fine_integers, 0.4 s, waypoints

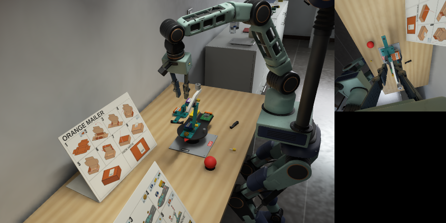R 382 326 340, 1 -28 -96, 100 0 1, 23. Base. Camera -34 1289 865, 39 -77 -50, -90 -43 -4
38200,32556,33990,20703,20614,-2868,2280,0,0,0

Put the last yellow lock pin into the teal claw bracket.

38239,32524,34105,20679,20592,-2971,2278,-5,9,1
